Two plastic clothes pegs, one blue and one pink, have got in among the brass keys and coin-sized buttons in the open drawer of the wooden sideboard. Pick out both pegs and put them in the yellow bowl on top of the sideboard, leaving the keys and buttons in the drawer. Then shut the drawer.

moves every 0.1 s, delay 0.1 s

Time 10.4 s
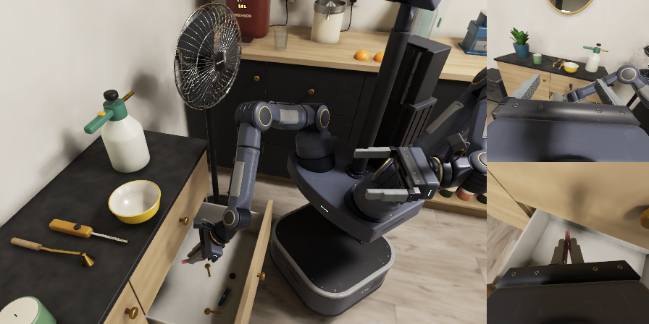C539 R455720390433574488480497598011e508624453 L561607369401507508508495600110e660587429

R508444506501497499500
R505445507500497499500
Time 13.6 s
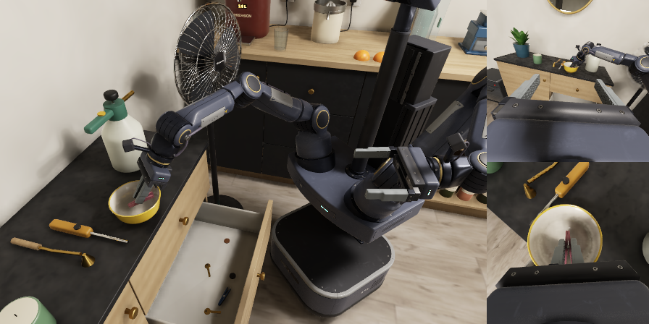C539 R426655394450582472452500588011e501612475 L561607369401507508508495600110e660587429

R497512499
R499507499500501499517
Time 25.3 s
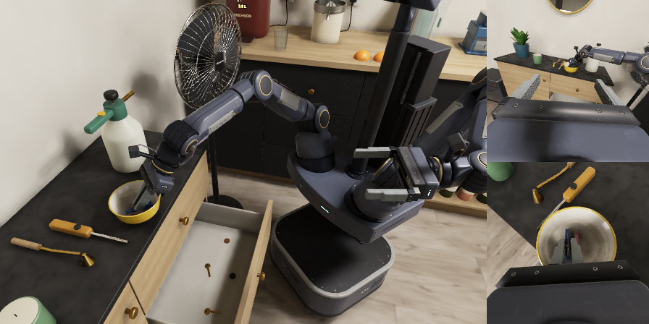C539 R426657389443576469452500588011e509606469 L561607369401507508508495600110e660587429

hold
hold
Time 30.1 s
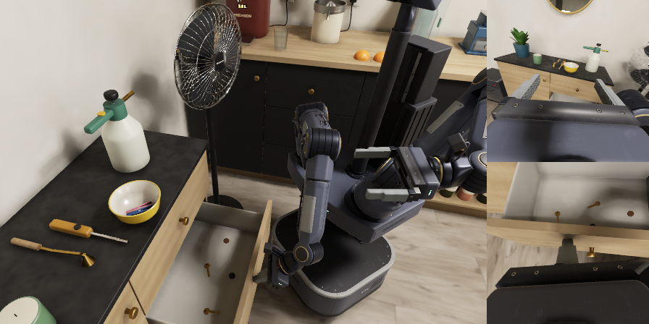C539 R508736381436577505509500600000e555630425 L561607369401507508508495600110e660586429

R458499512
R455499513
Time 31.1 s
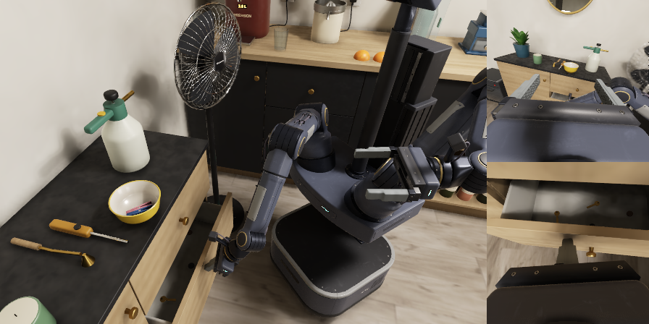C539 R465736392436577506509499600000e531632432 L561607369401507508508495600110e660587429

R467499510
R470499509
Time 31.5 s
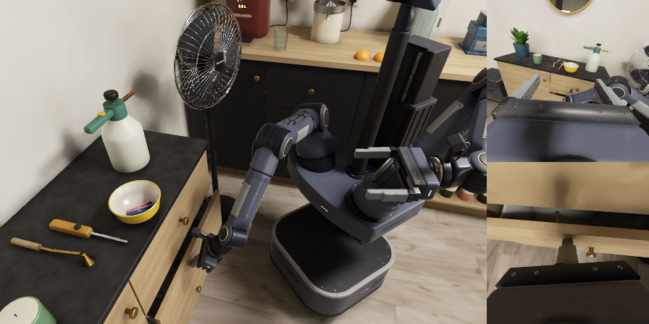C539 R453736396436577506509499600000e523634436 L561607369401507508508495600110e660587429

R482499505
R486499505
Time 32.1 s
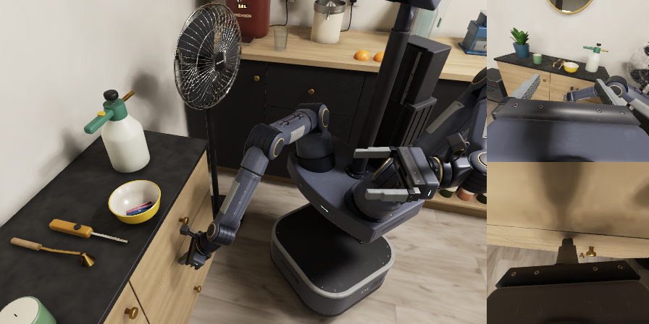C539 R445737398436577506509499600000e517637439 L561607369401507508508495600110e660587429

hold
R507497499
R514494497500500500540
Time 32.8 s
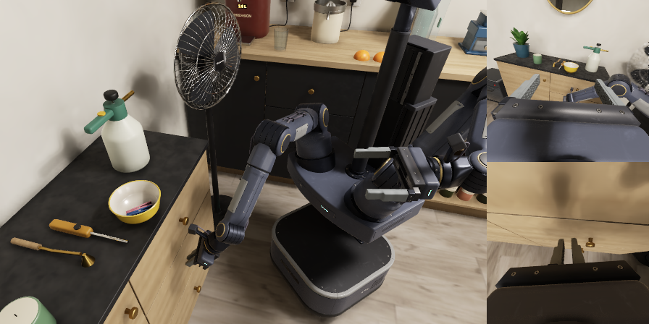C539 R454733396436577506508499600020e522631437 L561607369401507508508495600110e660587429

R535485494500501500535e524483495
R529488495
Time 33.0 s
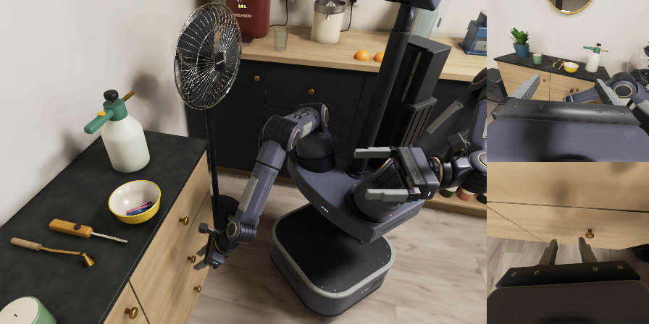C539 R462729394436577506509500600049e529627435 L561607369401507508508495600110e660587429

R521491496
R514493497
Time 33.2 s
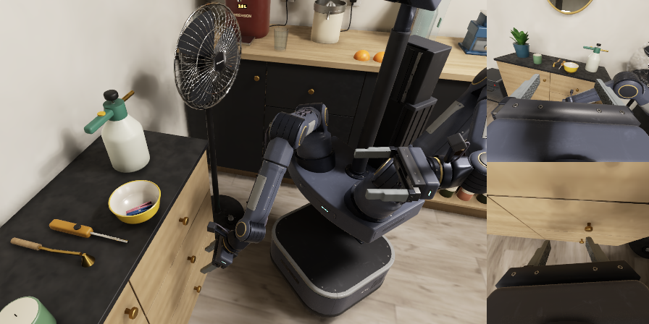C539 R468727393436577506509500600070e533624435 L561607369401507508508495600110e660587429

R507497500
hold
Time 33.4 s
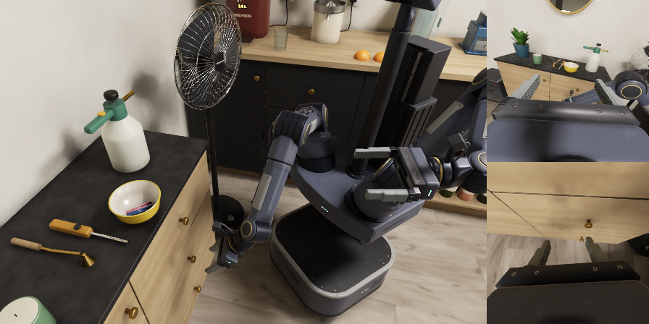C539 R471725392436577506509500600070e534622435 L561607369401507508508495600110e660587429

hold
hold
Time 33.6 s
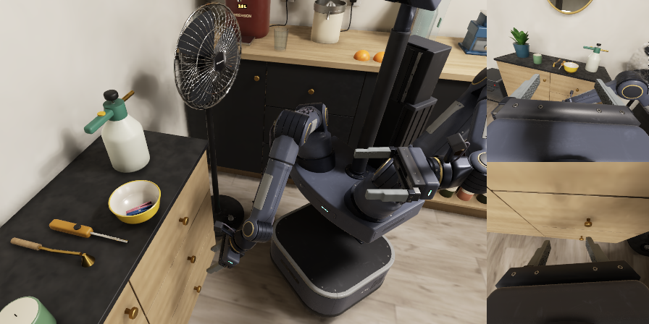C539 R472725392436577506509500600070e535622434 L561607369401507508508495600110e660587429

hold
hold
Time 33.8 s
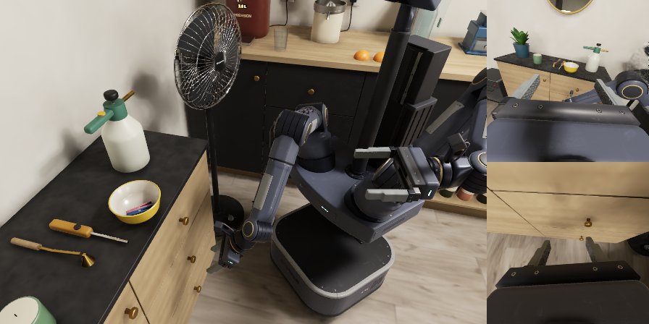C539 R472725392436577506509500600070e535622434 L561607369401507508508495600110e660587429

hold
hold
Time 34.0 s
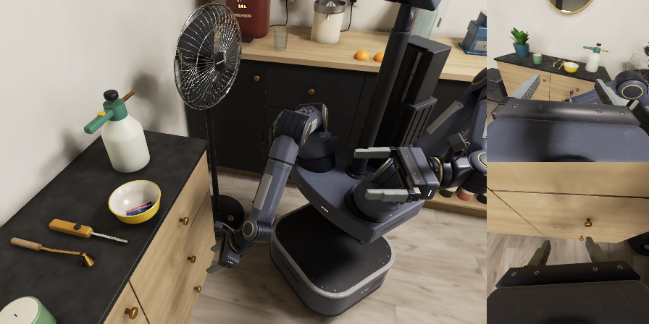C539 R472725392436577506509500600070e535622434 L561607369401507508508495600110e660587429

hold
hold
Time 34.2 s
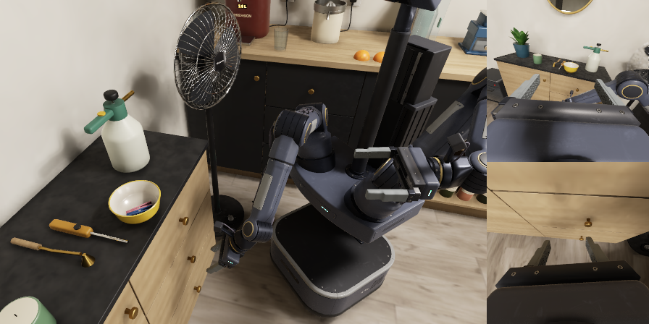C539 R472725392436577506509500600070e535622435 L561607369401507508508495600110e660587429

hold
hold
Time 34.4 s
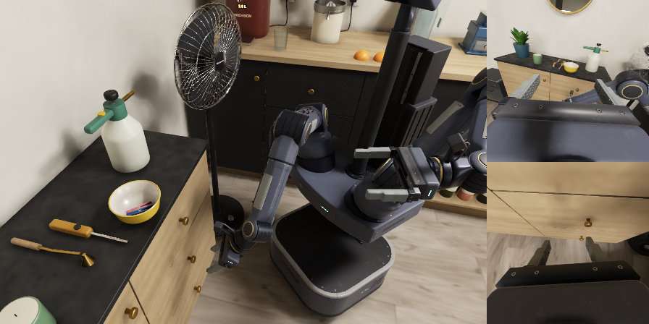C539 R472725392436577506509500600070e535622434 L561607369401507508508495600110e660587429

done
